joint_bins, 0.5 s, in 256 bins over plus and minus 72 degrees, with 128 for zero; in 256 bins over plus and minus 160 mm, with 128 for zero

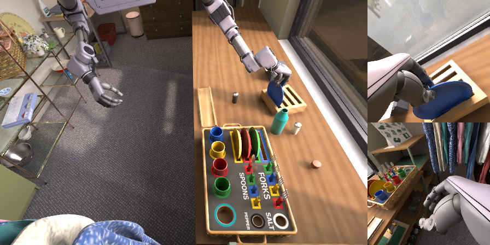R joints -59 3 139 40 -40 15, 177 -156 273, 9 72 -69, 96 -25 -14, 26, tips 15 26 125, 22 67 125, 5 67 125, -13 68 122, -33 68 109. L joints -16 37 74 -8 -57 97, 292 661 151, 1 9 -100, -14 -99 -9, 1, tips 15 -38 124, 21 -53 125, 5 -54 125, -11 -40 65, -27 -38 59. Torso joints 712. Base. Camera 913 -26 851, -63 14 -77, 32 94 -9

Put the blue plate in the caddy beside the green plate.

128 128 128 128 128 128 69 128 128 128 128 128 128 128 128 128 128 128 128 128 128 128 115 143 159 142 108 133 0 129 120 125 128 133 126 128 131 126 128 128 125 128 128 126 128 128 128 128
